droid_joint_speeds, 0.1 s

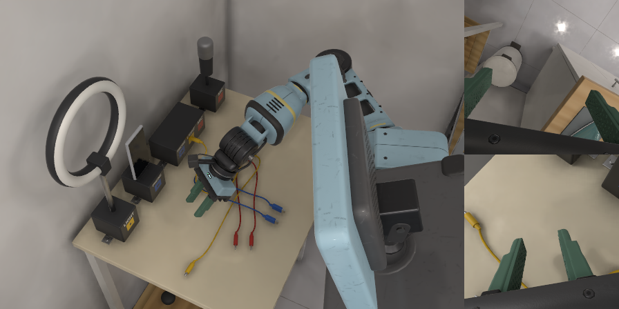R joints 112 69 -96 123 -112 47 23, 506 -249 893, 47 36 -81, 61 -79 0, 39. L joints 26 115 40 129 -46 100 -127, 289 321 1153, 0 0 -100, 0 100 0, 110. Torso joints 399. Base. Camera 286 466 2024, 11 -62 -78, -98 -17 0

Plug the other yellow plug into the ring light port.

[-0.05, -0.48, 0.01, -0.11, 0.39, -0.09, -0.75, 0.61, -0.01, -0.01, -0.01, 0.01, -0.01, -0.01, 0.00, 0.00, 0.005, 0.000, 0.000, 0.00]
